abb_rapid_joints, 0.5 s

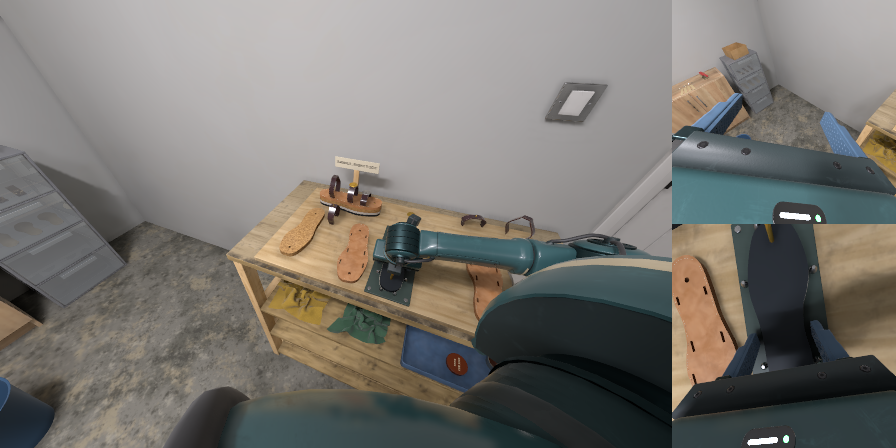R joints 28 66 -50 124 -148 89 96, 407 -363 836, 36 -35 -87, -70 -71 0, 72. L joints 60 122 -37 137 69 -38 -149, 399 417 1234, 95 11 -29, -1 -92 -39, 110. Torso joints 386. Base. Head -26 40. Camera 106 -37 1324, 69 -33 -64, -43 -90 0
T_ROB_R: MoveAbsJ [28.3,66.2,-50.0,123.5,-147.9,89.1,95.8], vmax, fine, tool0;
T_ROB_R: g_MoveTo 71.8;
T_ROB_L: MoveAbsJ [60.2,122.4,-36.9,137.0,68.9,-37.7,-149.3], vmax, fine, tool0;
T_ROB_L: g_MoveTo 110.0;
Set_torso [386.4];
Set_base [0.0,0.0,0.0];
Set_head [-25.6,39.9];

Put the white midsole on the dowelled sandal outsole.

T_ROB_R: MoveAbsJ [32.1,68.1,-46.4,127.4,-141.9,94.6,94.2], vmax, fine, tool0;
T_ROB_R: g_MoveTo 71.9;
